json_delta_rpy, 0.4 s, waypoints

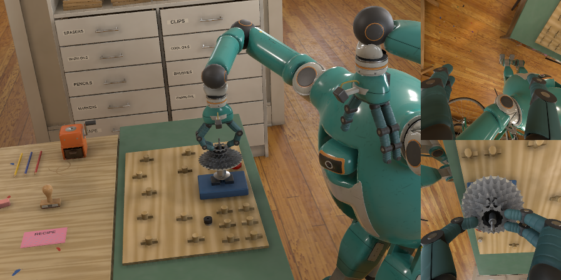R 337 -328 157, -1 1 -100, 94 -35 -1, 40, tips 0 -28 129, 12 29 131, -12 29 131. L 302 320 470, 0 0 -100, 0 -100 0, 126, tips 0 75 145, 12 -74 147, -12 -74 147. Base. Camera 1024 1226 1092, -34 -81 -47, -90 42 -7

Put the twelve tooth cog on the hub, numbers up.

{"right": {"position": {"x": 1.5, "y": 1.0, "z": -3.4}, "rotation": {"roll": 0.5, "pitch": -1.4, "yaw": 0.0}, "grip": 0.20, "thumb": {"thumb_x": 0.0, "thumb_y": 5.1, "thumb_z": -1.5}, "index": {"index_x": 0.0, "index_y": -2.7, "index_z": -0.9}, "middle": {"middle_x": 0.0, "middle_y": -3.9, "middle_z": -1.1}}, "left": {"position": {"x": 0.2, "y": 0.2, "z": -0.2}}, "base": {"forward": -0.1, "left": -0.2, "turn_left": 0.0}}
